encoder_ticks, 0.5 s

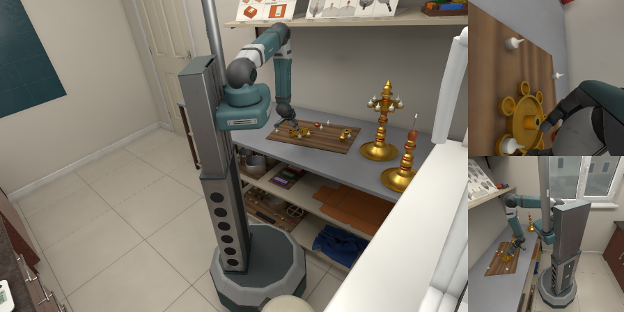R joints -66 73 113 -52 -43, 267 434 75, 48 8 -87, -15 99 1, 15, tips 15 26 124, 15 68 126, 7 43 74. Torso joints 810. Base. Camera 244 -1036 865, -21 82 -53, 98 15 -15
1298,2873,3337,1454,1561,15,15,26,124,15,68,126,7,43,74,810,0,0,2048

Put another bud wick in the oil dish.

1278,2840,3342,1499,1740,15,15,26,124,15,69,125,7,43,74,810,0,0,2048
